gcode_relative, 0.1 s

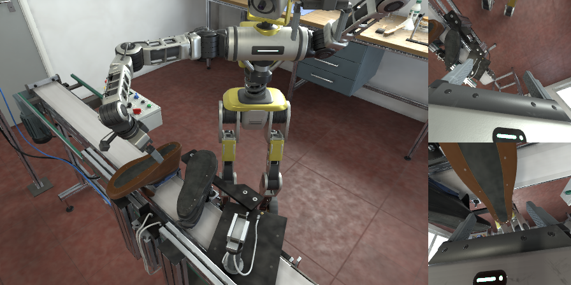R 416 -419 193, -28 29 -91, -71 -71 0, 110. L 343 77 549, 0 0 -100, 0 100 0, 110. Camera 1134 -218 842, -76 2 -65, 2 100 1

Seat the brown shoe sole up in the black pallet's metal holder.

T1 G91 G1 X0.0 Y0.5 Z-3.6
